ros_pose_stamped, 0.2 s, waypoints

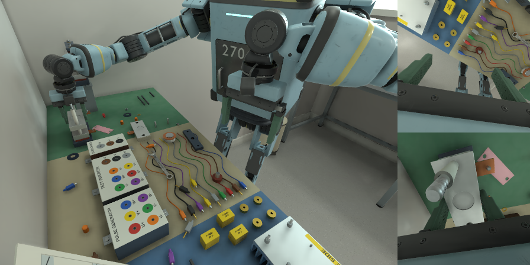R 535 -474 91, 0 0 -100, -94 35 0, 56. L 393 180 267, 0 0 -100, 0 -100 0, 110. Base. Camera 791 340 529, -66 -50 -56, -63 78 4
right_pose: {position: {x: 0.5347, y: -0.4743, z: 0.0906}, orientation: {x: 0.570, y: -0.822, z: 0.001, w: 0.001}}
right_gripper: {position: 0.0557}
left_pose: {position: {x: 0.3929, y: 0.1799, z: 0.2674}, orientation: {x: 1.000, y: 0.000, z: 0.000, w: 0.000}}
left_gripper: {position: 0.1100}
base: {forward: 0.0000, left: 0.0000, turn_left: 0.000}

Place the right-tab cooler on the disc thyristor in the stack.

right_pose: {position: {x: 0.5347, y: -0.4743, z: 0.0886}, orientation: {x: 0.570, y: -0.822, z: 0.000, w: 0.001}}
right_gripper: {position: 0.0707}
left_pose: {position: {x: 0.3931, y: 0.1797, z: 0.2678}, orientation: {x: 1.000, y: 0.000, z: 0.000, w: 0.000}}
base: {forward: -0.0001, left: 0.0000, turn_left: 0.000}
